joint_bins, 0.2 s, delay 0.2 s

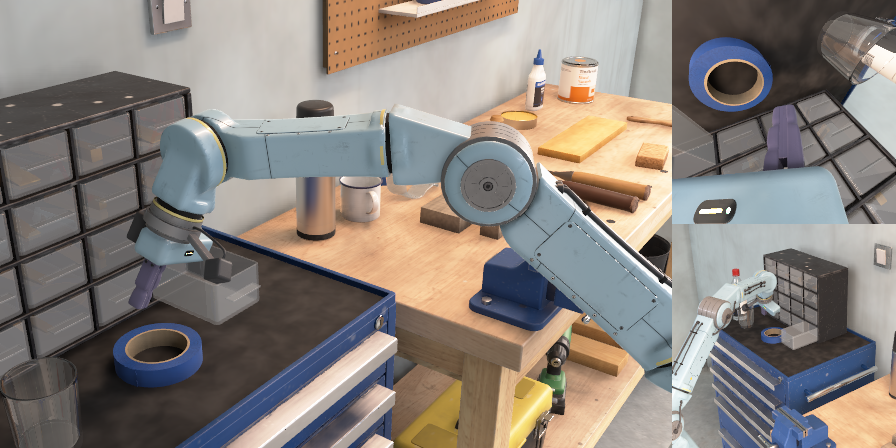R joints -21 44 7 53 -7 73 -9, 678 339 119, 21 41 -89, -21 91 37, 0. Torso joints 466. Base. Camera -22 890 606, 54 -73 -41, -80 -60 0

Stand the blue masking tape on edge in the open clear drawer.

123 130 126 127 119 129 121 0 128 128 128 128
